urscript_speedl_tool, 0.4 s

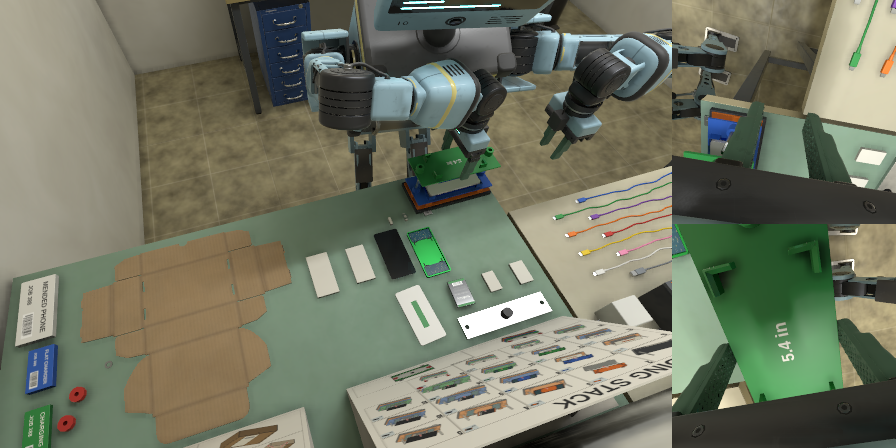R 298 741 645, -1 100 0, -30 0 95, 91. L 517 695 645, 0 100 0, 28 0 -96, 36. Base. Camera 867, 0 85 52, 100 0 0

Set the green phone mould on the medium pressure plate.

speedl(in_tool([-0.012, 0.001, 0.011, 0.00, 0.00, 0.00]), a=5) # right
rq_move(66) # right
speedl(in_tool([0.000, 0.000, 0.000, 0.00, 0.00, 0.00]), a=5) # left
rq_move(171) # left
set_base([0.000, 0.000, 0.000])
